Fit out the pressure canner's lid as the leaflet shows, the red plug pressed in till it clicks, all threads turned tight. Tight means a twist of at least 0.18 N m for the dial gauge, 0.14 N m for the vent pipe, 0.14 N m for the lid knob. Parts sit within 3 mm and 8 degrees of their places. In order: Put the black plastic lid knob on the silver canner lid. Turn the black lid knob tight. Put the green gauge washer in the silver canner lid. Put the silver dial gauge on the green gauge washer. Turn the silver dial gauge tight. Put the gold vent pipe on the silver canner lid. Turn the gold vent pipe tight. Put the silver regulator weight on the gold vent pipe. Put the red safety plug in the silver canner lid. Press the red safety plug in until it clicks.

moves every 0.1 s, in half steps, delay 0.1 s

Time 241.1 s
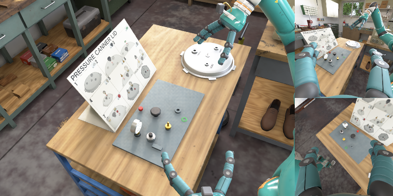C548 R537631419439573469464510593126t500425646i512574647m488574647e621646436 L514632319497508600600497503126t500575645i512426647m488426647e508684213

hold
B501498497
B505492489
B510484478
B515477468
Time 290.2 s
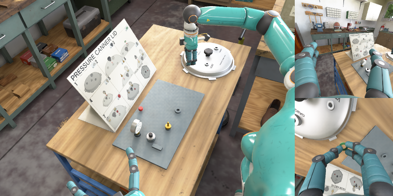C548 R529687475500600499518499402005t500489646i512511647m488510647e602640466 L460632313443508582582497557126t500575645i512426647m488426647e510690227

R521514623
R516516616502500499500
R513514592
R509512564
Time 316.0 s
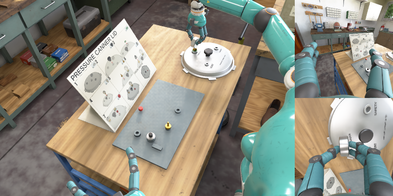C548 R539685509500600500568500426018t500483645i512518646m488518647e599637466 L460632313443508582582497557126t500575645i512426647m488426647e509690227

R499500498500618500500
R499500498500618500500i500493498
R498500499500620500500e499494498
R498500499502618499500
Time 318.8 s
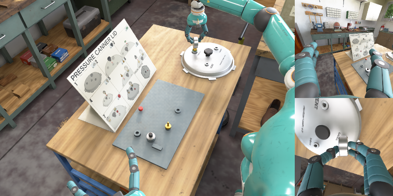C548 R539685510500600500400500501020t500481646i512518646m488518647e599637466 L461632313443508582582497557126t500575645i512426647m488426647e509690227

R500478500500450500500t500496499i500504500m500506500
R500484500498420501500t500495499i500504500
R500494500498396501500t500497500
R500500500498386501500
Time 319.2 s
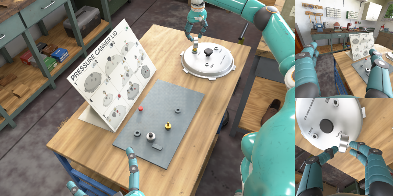C548 R539680509500600500407500463030t500476645i512522646m488523647e599635466 L460632313443508582582497557126t500575645i512426647m488426647e509690227

R500500500500384500500
R500500500500382500500
R500500500499382498500
R500500500499382498500
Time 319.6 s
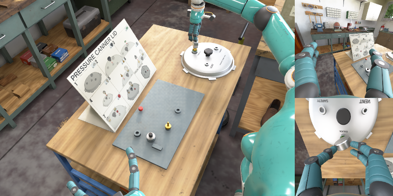C548 R539680509500600500469500405032t500474645i512524646m488524647e599635466 L460632313443508582582497557126t500575645i512426647m488426647e509690227

R500500500498382501500
R502500501498382501500
R502500501500384500500
R500502500500382500500
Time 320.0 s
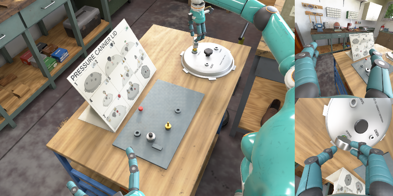C548 R539680509500600500555500416032t500474645i512524646m488524647e599635466 L460632313443508582582497557126t500575645i512426647m488426647e509690227

R500504500498386501500
R500510500498402499500
R500514500500422500500
R498512501500456500500
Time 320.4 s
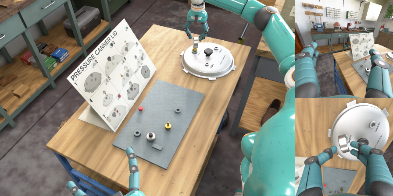C548 R539681509500600500597500476032t500474645i512524646m488524647e599636466 L460632313443508582582497557126t500575645i512426647m488426647e509690227

hold
R499500498
hold
hold
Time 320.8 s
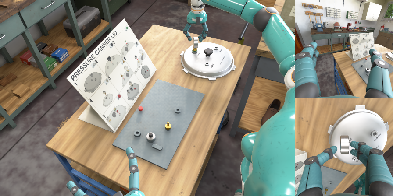C548 R539683509500600500600500504032t500474645i512524646m488524647e599636466 L460632313443508582582497557126t500575645i512426647m488426647e509690227

R500508500500498500500t500504500i500497500m500495500
R500516500500494500500i500496500
R500516500500496500500t500505500m500495500
R500508500500508500500t500505500i500496500m500495499
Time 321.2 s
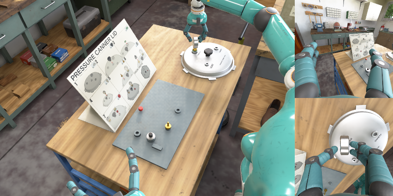C548 R539684509500600500600500506028t500477645i512522646m488521647e599637466 L460632313443508582582497557126t500575645i512426647m488426647e509690227

R500502500501552502500t500504500i500496500m500495500
R498500501501596502500t500504500i500496500m500499500
R498500501502614499500t500504500i500496500
R498500499502616499500t500501500i500501500m500498499
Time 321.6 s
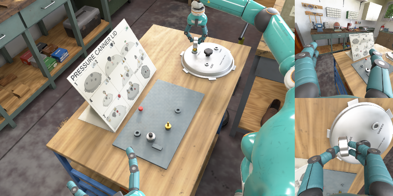C548 R539685509500600500598500479021t500481645i512518646m488519647e600637466 L461632313443508582582497557126t500575645i512426647m488426647e509690227

R498500499502618499500t500504498i500497499m500493498
R500500500500618500500t500509496i500494497m500488496
R500500500501618502500t500512495i500491497m500486496
R500500500502620501500t500512495
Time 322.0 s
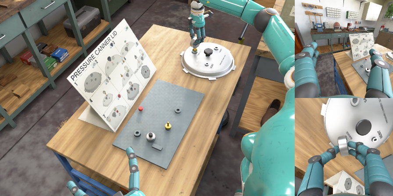C548 R539685509500600500546500411019t500482645i512517646m488520647e599638466 L460632313443508582582497557126t500575645i512426647m488426647e509690227

R500500500502618499500m500488496
R499500498500618500500e496494501
R499500498500618500500t500513495
R499500498500618500500i500494498
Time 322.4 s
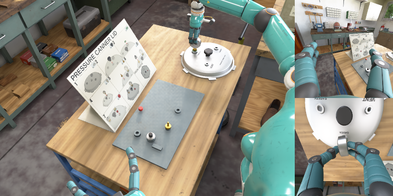C548 R539686509500600500449500414017t500482645i512515645m488518647e600637466 L460632313443508582582497557126t500575645i512426647m488426647e509690227

R499500498500618500500
R499500496502610499500
R499500496502568499500
R497500497500524500500
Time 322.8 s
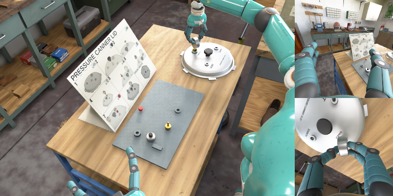C548 R539686510500600500401500484017t500482645i512515645m488518647e599637466 L460632313443508582582497557126t500575645i512426647m488426647e509690227

hold
hold
R500500500500500500500
hold
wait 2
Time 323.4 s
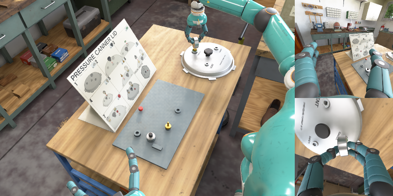C548 R539686510500600500400500495017t500482645i512515645m488518647e599637466 L460632313443508582582497557126t500575645i512426647m488426647e509690227

R497500497500498500500t500511496i500495499m500491497
R496498495t500505499i500498500m500496499
R496490495498496501500t500499500i500501500m500501500
R497482497498492501500t500498500i500502500m500502500
R498476499500474500500t500498500i500503500m500504500
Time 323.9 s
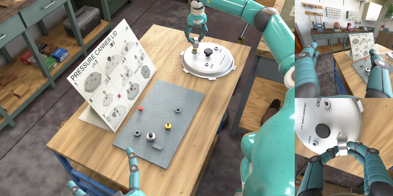C548 R539685509500600500400500493020t500480646i512516646m488518647e599637466 L460632313443508582582497557126t500575645i512426647m488426647e509690227

R499476498500452500500t500497499i500505500m500505500
R500484500500420500500t500496499i500505500m500505500
R501494502498396501500i500505500
R500498500498386501500t500498500
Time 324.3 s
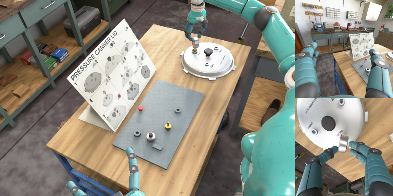C548 R539680509500600500414500448029t500476645i512521646m488523647e599635466 L460632313443508582582497557126t500575645i512426647m488426647e509690227

R500500500500384500500i500502501
R500500500500382500500
R500500500499382498500
R500500500499382498500
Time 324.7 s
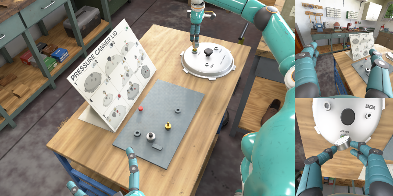C548 R539680509500600500486500401032t500475645i512524647m488524647e599635466 L460632313443508582582497557126t500575645i512426647m488426647e509690227

R500500500498382501500
R500500500498382501500
R500500500500382500500
R500502500500382500500
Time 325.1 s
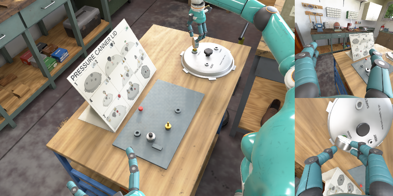C548 R539680509500600500568500427032t500475645i512524647m488524647e599635466 L460632313443508582582497557126t500575645i512426647m488426647e509690227

R502506501498386499500
R500510500498402499500
R500514500500424500500
R500510500501456502500
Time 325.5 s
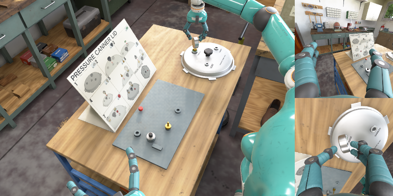C548 R539682509500600500600500497032t500475645i512524647m488524647e598636466 L460632313443508582582497557126t500575645i512426647m488426647e509690227

hold
hold
hold
R500510500499498498500t500505500i500494500m500494500
R500518500499496498500
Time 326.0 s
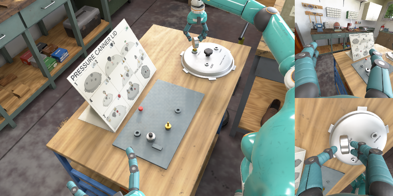C548 R539683509500600500600500510032t500475645i512524647m488524647e599636466 L460632313443508582582497557126t500575645i512426647m488426647e509690227

R500516500
R500506500501508502500t500505500m500499500
R499502498501550502500t500505500i500500499
R498500499502594499500
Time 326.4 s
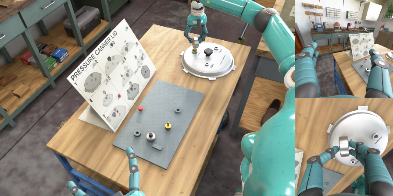C548 R539685509500600500600500509022t500480645i512519647m488520647e599637466 L460632313443508582582497557126t500575645i512426647m488426647e509690227

R498500501502614499500t500500499i500499500m500497499
R500500500502618499500t500504498i500495499m500492498
R500500500500618500500t500508497i500491498m500488497
R498500499501618502500t500512496i500489497m500487496
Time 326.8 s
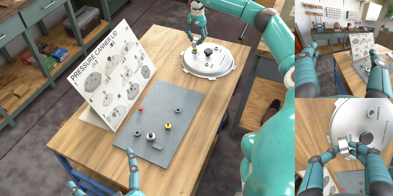C548 R539686509500600500576500435020t500482645i512518646m488521647e599638466 L460632313443508582582497557126t500575645i512426647m488426647e509690227

R498500499502618501500i500491497
R499500498502618499500t500513495
R500500500500620500500
R498500499500618500500
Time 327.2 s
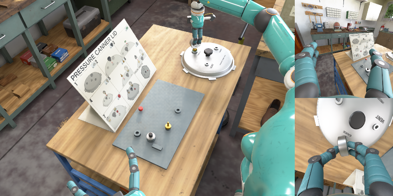C548 R539686509500600500497500400018t500482645i512515646m488519647e600638466 L461632313443508582582497557126t500575645i512426647m488426647e509690227

R499500498502618499500e500494500
R499500498502618499500
R499500496500618500500
R497500497501610502500
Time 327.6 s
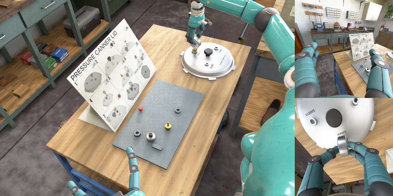C548 R539686510500600500420501440017t500482645i512515646m488518647e599637466 L460632313443508582582497557126t500575645i512426647m488426647e509690227

R497500497501568502500
R497500497500524500500
hold
hold
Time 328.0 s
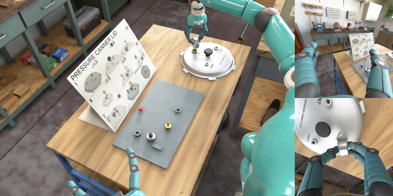C548 R539686510500600500401500489017t500482645i512515646m488518647e600637466 L461632313443508582582497557126t500575645i512426647m488426647e509690227

R500500500500500500500
hold
hold
hold
R500500500
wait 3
R499500498t500509497i500495499m500493498
R497498497500498500500t500503499i500498499m500498499
R497492497500496500500t500499500i500501500m500501500
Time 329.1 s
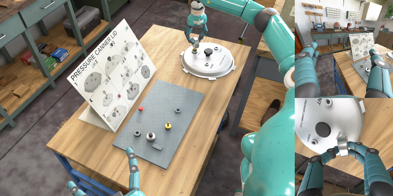C548 R539686510500600500401500489018t500482645i512515646m488519647e599637466 L460632313443508582582497557126t500575645i512426647m488426647e509690227

R497482497500492500500t500498500i500502500m500502500
R499474496500476500500t500497500i500504500m500504500
R499476498498452501500t500497499i500506500m500505500
R500486500498420501500t500496499i500506500
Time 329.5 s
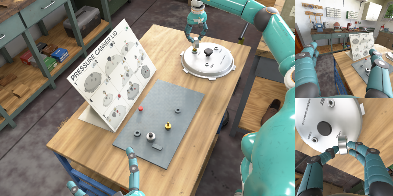C548 R539683509500600500401500483022t500479646i512517646m488520647e599636466 L460632313443508582582497557126t500575645i512426647m488426647e509690227

R501494502500396500500t500497500
R501498502500386500500
R500500500498382499500
R500500500498382499500i500501500
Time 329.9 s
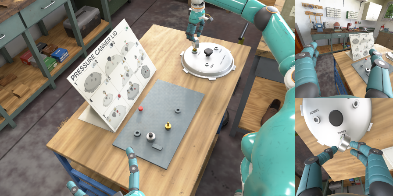C548 R539680509500600500440500420031t500475645i512523646m488524647e599635466 L460632313443508582582497557126t500575645i512426647m488426647e509690227

R500500500500384500500
R500500500500382500500
R500502500498382501500
R500502500498382501500
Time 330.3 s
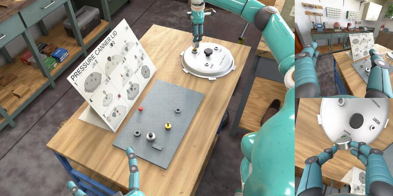C548 R539680509500600500525500403032t500475646i512524646m488524647e599636466 L460632313443508582582497557126t500575645i512426647m488426647e509690227

R500500500500382500500
R500500500500382500500
R500504500498386501500
R500512500498402499500
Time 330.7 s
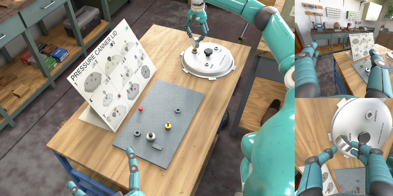C548 R539681509500600500591500458032t500475646i512524646m488524647e599636466 L460632313443508582582497557126t500575645i512426647m488426647e509690227

R500516500500422500500
R500510500500456500500
R500502500500486500500
hold
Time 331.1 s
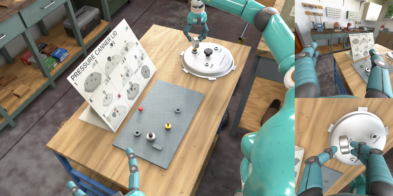C548 R539683509500600500599500515032t500475646i512524646m488524647e599637466 L460632313443508582582497557126t500575645i512426647m488426647e509690227

hold
R500508500500498500500t500505500i500496500m500495500
R500516500500496500500
R500514500t500505500i500496500m500495500
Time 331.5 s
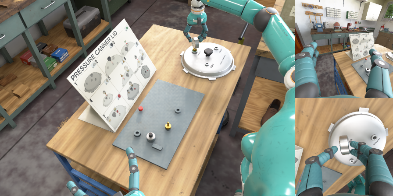C548 R539684509500600500599500516031t500476646i512523646m488524647e599637466 L460632313443508582582497557126t500575645i512426647m488426647e509690227

R500508500500510500500t500505500i500496500m500499500
R500504500500552500500t500505500i500496500
R500502500502594501500t500505500i500496500
R500500500502614501500t500500499i500496500
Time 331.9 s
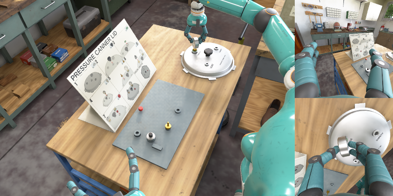C548 R539686509500600500600500500021t500482646i512518646m488522647e599638466 L460632313443508582582497557126t500575645i512426647m488426647e509690227

R500500500500618500500t500504498i500498499m500495498
R500500500500616500500t500512495i500492497m500488496
R498500499502616499500t500521491i500488495m500483494
R499500498502616499500t500522490i500486494m500482494
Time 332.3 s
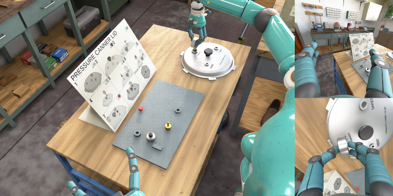C548 R539686509500600500556500417018t500483645i512516646m488521646e600638466 L460632313443508582582497557126t500575645i512426647m488426647e509690227

R499500498500616500500m500483494
R499498498500618500500
R499498498502616499500
R499498496502616499500e502492499
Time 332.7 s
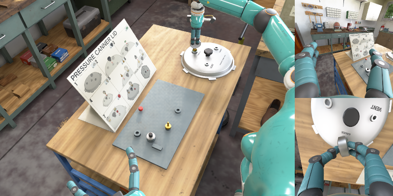C548 R539686510500600500471500404017t500484645i512516646m488520646e599638466 L460632313443508582582497557126t500575645i512426647m488426647e509690227

R497498497502618501500
R497498497501616502500
R497498497501608502500
R497498497500566500500
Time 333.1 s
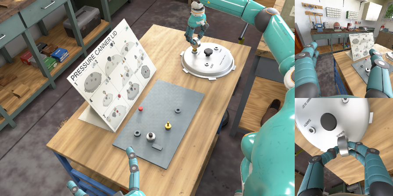C548 R540686510500600500408500461017t500483645i512515645m488519646e600637466 L461632313443508582582497557126t500575645i512426647m488426647e509690227

R497498497500524500500
hold
hold
R500500500500500500500
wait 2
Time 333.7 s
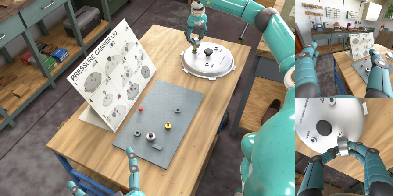C548 R540686510500600500402500481017t500484645i512515645m488519646e600637466 L460632313443508582582497557126t500575645i512426647m488426647e509690227

hold
R500500500
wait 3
Rt500520491i500487496m500485495
R498500499t500510496i500494498m500493498
R495498497500498500500t500499500i500500499m500500501
R495490497500496500500t500498500i500502500m500502500
R497482497500492500500t500498500i500503500m500503500
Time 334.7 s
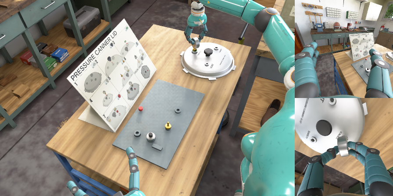C548 R539686510500600500402500479020t500481646i512516645m488520647e600637466 L461632313443508582582497557126t500575645i512426647m488426647e509690227

R498476499498474501500t500498499i500504500m500504499
R499476498498450501500t500496500i500505501m500504500
R499484498500420500500t500495500i500505501m500502500
R500494500500396500500t500496500
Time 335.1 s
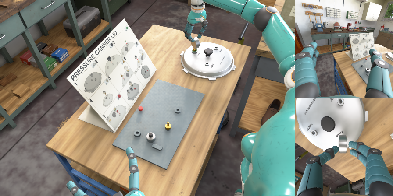C548 R539681509500600500412500453028t500477645i512520646m488524646e599636466 L460632313443508582582497557126t500575645i512426647m488426647e509690227

R501498502498386501500t500498500
R501500502498384499500i500502500
R500500500499382498500
R500502500500380500500
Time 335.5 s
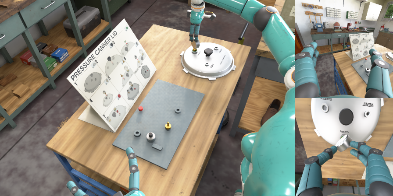C548 R539681509500600500479500402032t500475646i512523646m488524646e598636466 L460632313443508582582497557126t500575645i512426647m488426647e509690227

R500500500498382501500
R500500500498384501500
R500500500500382500500
R500500500500382500500
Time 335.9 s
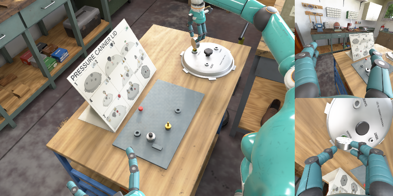C548 R539681509500600500563500422032t500475646i512524646m488524646e598636466 L460632313443508582582497557126t500575645i512426647m488426647e509690227

R500502500498382501500
R500504500498386501500
R500510500500402500500
R500514500500422500500
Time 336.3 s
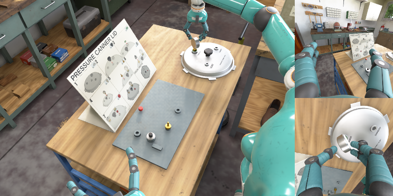C548 R539681509500600500600500497032t500475646i512524646m488524646e599636466 L460632313443508582582497557126t500575645i512426647m488426647e509690227

R500510500500456500500
R500504500
hold
hold
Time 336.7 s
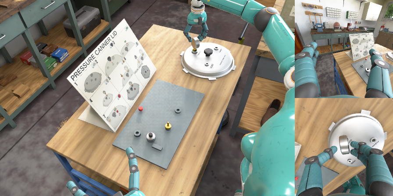C548 R539683509500600500597500525032t500475646i512524646m488524646e599637466 L460632313443508582582497557126t500575645i512426647m488426647e509690227

R500508500500498500500t500504500i500496500m500496500
R500516500500494500500t500505500
R500514500t500505500i500496500m500495500
R500508500500506500500t500505500i500496500m500495500
R500504500500532500500t500505500i500496500m500501500
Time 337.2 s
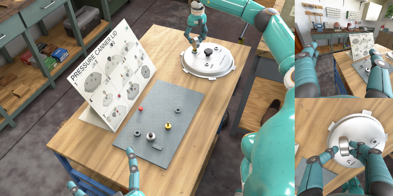C548 R539686509500600500596500527025t500479645i512521646m488521647e600637466 L460632313443508582582497557126t500575645i512426647m488426647e509690227

R499502498500558500500t500505500i500496500m500501500
R498500499500568500500t500501500i500496500
R500500500500566500500t500499500i500499501
R500500500502558499500t500508497i500495498m500492498
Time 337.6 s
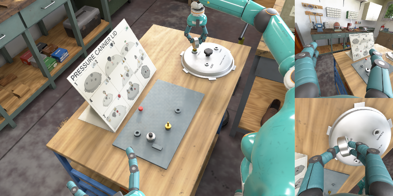C548 R539686509500600500600500491021t500482646i512517647m488523647e600638466 L460632313443508582582497557126t500575645i512426647m488426647e509690227

R500500500502550499500t500517493i500490496m500485496
R498500501500542500500t500523489i500484493m500481493
R500500500500538500500
R499498498500530500500t500521490m500481493
